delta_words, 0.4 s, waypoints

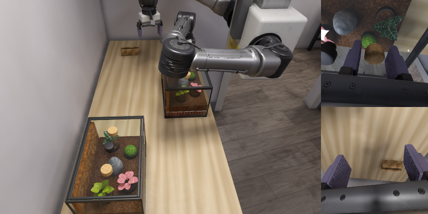R -54 492 1045, 0 100 0, -93 0 -37, 94. L 108 543 904, 0 100 0, -4 0 100, 44. Base. Camera 739, 0 70 72, 100 0 0

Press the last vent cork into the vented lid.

R right 0 L left 1 up 41 near 1 open 40
